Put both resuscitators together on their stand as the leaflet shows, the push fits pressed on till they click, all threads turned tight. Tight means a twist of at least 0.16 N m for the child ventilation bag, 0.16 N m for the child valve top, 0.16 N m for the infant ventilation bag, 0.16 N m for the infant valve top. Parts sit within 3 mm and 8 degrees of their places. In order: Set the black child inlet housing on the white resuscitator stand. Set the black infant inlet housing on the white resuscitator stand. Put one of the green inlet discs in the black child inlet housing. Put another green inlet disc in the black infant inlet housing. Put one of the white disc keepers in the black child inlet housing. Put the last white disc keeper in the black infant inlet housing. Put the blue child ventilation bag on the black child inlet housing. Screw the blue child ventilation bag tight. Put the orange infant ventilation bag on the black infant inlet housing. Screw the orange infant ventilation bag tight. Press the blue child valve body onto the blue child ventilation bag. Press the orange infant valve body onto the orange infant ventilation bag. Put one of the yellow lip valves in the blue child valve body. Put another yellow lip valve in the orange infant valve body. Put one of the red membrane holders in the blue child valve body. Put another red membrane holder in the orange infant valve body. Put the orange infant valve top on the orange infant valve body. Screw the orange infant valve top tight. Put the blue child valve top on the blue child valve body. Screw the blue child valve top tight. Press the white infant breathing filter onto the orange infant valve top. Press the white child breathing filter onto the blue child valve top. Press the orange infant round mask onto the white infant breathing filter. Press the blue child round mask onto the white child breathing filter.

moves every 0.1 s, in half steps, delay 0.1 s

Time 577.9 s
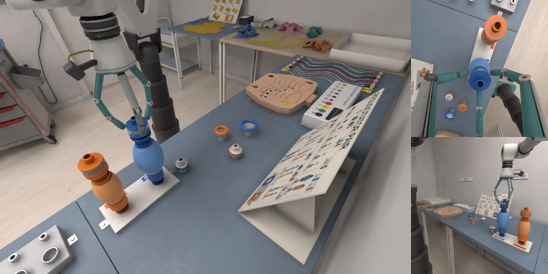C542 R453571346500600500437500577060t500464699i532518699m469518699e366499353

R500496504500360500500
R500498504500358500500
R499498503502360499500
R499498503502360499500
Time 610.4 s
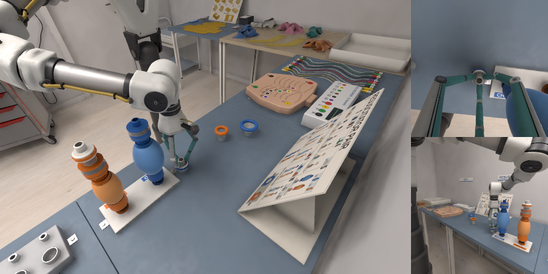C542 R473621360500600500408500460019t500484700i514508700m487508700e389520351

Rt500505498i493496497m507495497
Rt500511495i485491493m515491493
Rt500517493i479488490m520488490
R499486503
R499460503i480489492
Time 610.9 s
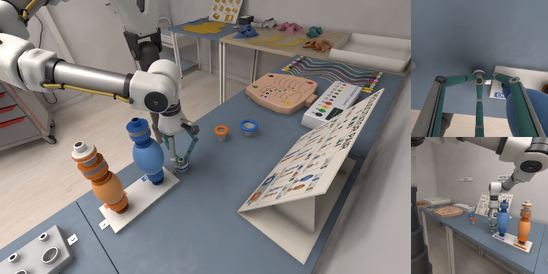C542 R472621360500600500408500460015t500485699i512507699m489507699e389520351

R501426502t500515495e485464492
R501396502
R499374503
R496362502500498500500
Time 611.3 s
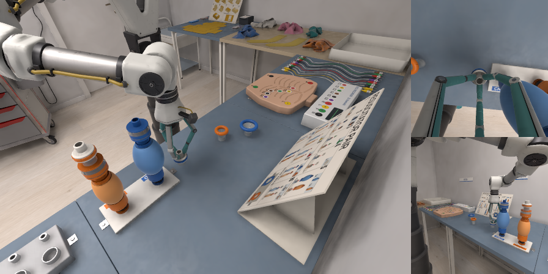C542 R472609360500600500408500460015t500485698i512507699m489507699e387515350

R496356500
R495354498
R493354499
R490356498
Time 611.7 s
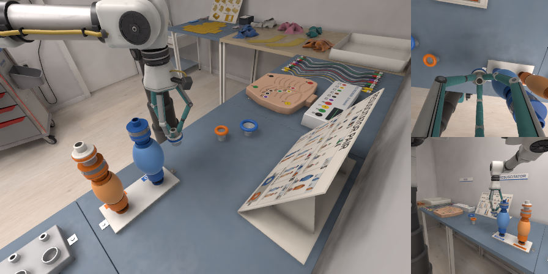C542 R472585359501600500409500459015t500485698i512507699m489507699e384507349

R483356493
R476358488e480448501
R466372482e471450504
R455394474
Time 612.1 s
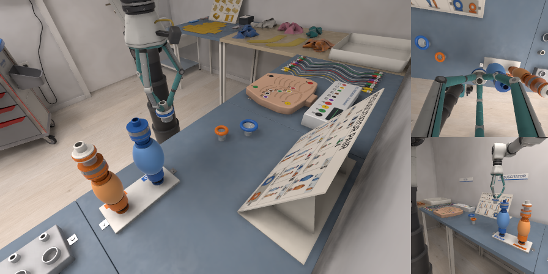C542 R469561357500600500409500459015t500485698i512507699m489507699e381498349

R440428466
R428464456
R432496459
R446522469
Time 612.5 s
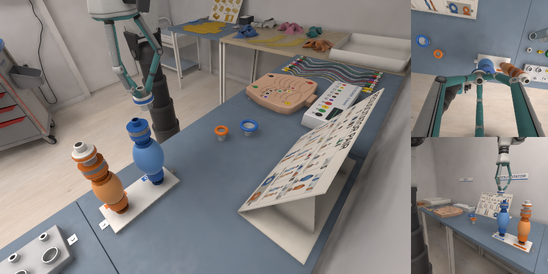C542 R459550350500600500409500459015t500485698i512507699m489507699e373493350

R469528482i480487491m520489491
R486520494
hold
hold
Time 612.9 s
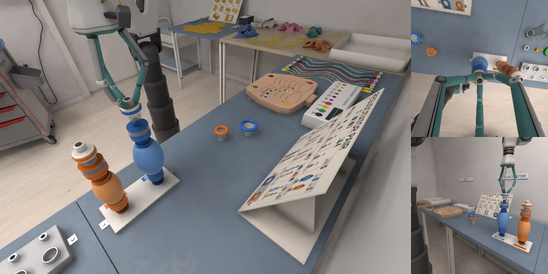C542 R453554347500600500409500459015t500485698i512507699m489507699e366494353

hold
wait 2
R499500503
R497502504
R497508504i480489491m519488491
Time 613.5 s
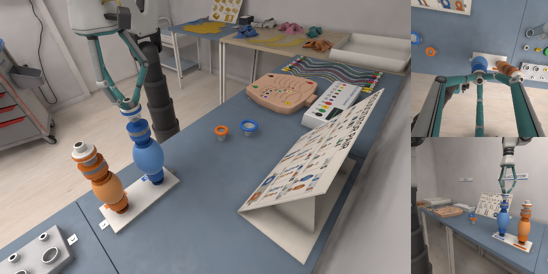C542 R453554347500600500409500459015t500485698i512507699m489507699e366494353

R500510504
R500512504
R502512504
R499512503
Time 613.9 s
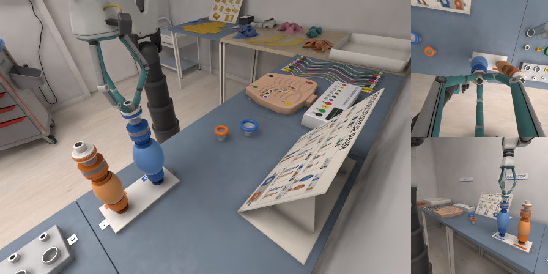C542 R453557347500600500409500459015t500485698i512507699m489507699e365494353

R499512503
R499512503
R500512504
R500512504
